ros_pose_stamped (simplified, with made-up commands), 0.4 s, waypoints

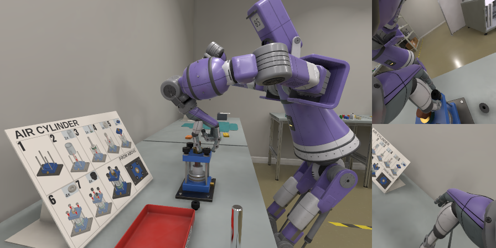R 496 -81 338, 0 0 -100, 100 0 0, 96, tips 15 -12 123, 21 106 124, 4 106 125, -13 107 122. L 454 324 160, 0 0 -100, 100 9 0, 17, tips 15 -25 124, 15 -70 125, 7 -43 74, -10 -40 66. Base. Camera 505 1025 350, 2 -99 -16, -100 -2 0
right_pose: {position: {x: 0.4960, y: -0.0805, z: 0.3385}, orientation: {x: 0.707, y: 0.707, z: 0.000, w: 0.000}}
right_gripper: {position: 0.0960}
right_thumb: {thumb_x: 0.0149, thumb_y: -0.0120, thumb_z: 0.1231}
right_index: {index_x: 0.0211, index_y: 0.1056, index_z: 0.1242}
right_middle: {middle_x: 0.0039, middle_y: 0.1063, middle_z: 0.1253}
right_ring: {ring_x: -0.0126, ring_y: 0.1067, ring_z: 0.1216}
left_pose: {position: {x: 0.4538, y: 0.3242, z: 0.1598}, orientation: {x: -0.674, y: -0.739, z: 0.001, w: 0.001}}
left_gripper: {position: 0.0167}
left_thumb: {thumb_x: 0.0147, thumb_y: -0.0248, thumb_z: 0.1242}
left_index: {index_x: 0.0150, index_y: -0.0696, index_z: 0.1250}
left_middle: {middle_x: 0.0066, middle_y: -0.0434, middle_z: 0.0740}
left_ring: {ring_x: -0.0098, ring_y: -0.0401, ring_z: 0.0658}
base: {forward: 0.0000, left: 0.0000, turn_left: 0.000}

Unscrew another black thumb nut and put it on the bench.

right_pose: {position: {x: 0.4960, y: -0.0806, z: 0.3384}, orientation: {x: 0.707, y: 0.707, z: 0.000, w: 0.000}}
left_pose: {position: {x: 0.4538, y: 0.3244, z: 0.1598}, orientation: {x: -0.674, y: -0.739, z: 0.001, w: 0.001}}
left_gripper: {position: 0.0000}
left_thumb: {thumb_x: 0.0158, thumb_y: -0.0345, thumb_z: 0.1230}
left_index: {index_x: 0.0163, index_y: -0.0595, index_z: 0.1242}
left_middle: {middle_x: 0.0066, middle_y: -0.0435, middle_z: 0.0726}
left_ring: {ring_x: -0.0098, ring_y: -0.0401, ring_z: 0.0652}
base: {forward: -0.0001, left: 0.0001, turn_left: 0.000}
